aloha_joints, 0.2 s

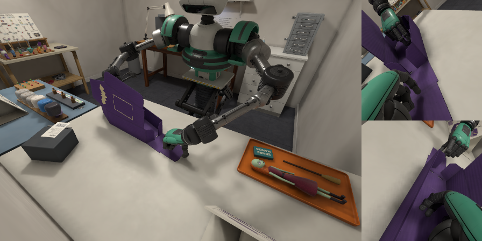R joints 69 49 -68 93 95 -61 -46, 516 -124 797, 0 -1 -100, 18 98 0, 71, tips 15 5 124, 23 93 125, 6 88 124, -10 40 65, -21 39 59. L joints 83 46 -85 69 126 -68 -83, 556 185 794, -1 -11 -99, 6 99 -11, 44, tips 15 -5 118, 15 -85 119, 6 -44 75, -10 -40 66, -21 -39 59. Torso joints 197. Base. Camera 917 463 1272, -66 -47 -59, -59 80 3
[1.441, 0.797, -1.480, 1.197, 2.191, -1.191, -1.455, 0.46, 0.015, -0.005, 0.118, 0.015, -0.085, 0.119, 0.006, -0.044, 0.075, -0.010, -0.040, 0.066, -0.021, -0.039, 0.059, 1.204, 0.850, -1.188, 1.628, 1.662, -1.065, -0.803, 0.74, 0.015, 0.005, 0.124, 0.023, 0.093, 0.125, 0.006, 0.088, 0.124, -0.010, 0.040, 0.065, -0.021, 0.039, 0.059, 0.197, 0.000, 0.000, 0.000]

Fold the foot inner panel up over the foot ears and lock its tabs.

[1.424, 0.770, -1.474, 1.175, 2.203, -1.186, -1.464, 0.43, 0.015, -0.008, 0.118, 0.015, -0.085, 0.119, 0.005, -0.044, 0.074, -0.010, -0.040, 0.066, -0.021, -0.039, 0.059, 1.198, 0.834, -1.206, 1.602, 1.647, -1.071, -0.811, 0.81, 0.015, 0.000, 0.124, 0.024, 0.093, 0.125, 0.006, 0.094, 0.125, -0.010, 0.040, 0.065, -0.021, 0.039, 0.058, 0.196, 0.000, 0.000, 0.000]
